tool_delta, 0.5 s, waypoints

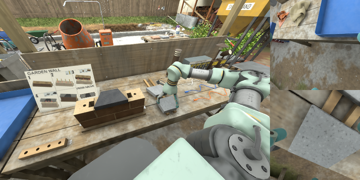R 224 481 437, 0 100 0, 95 0 31, 133, tips 0 -59 146, 71 41 146, -71 41 147. L -669 206 -102, -76 57 31, 54 29 79, 142, tips 0 82 146, 71 -41 147, -71 -41 147. Base. Head -33 41. Camera 1373, 0 66 75, 100 0 0

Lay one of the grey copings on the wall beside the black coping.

R501499522500500500499t500500500i500500500m500500500 L500500500500500500500t500501500i499501500m500500500 B500500500 E500500
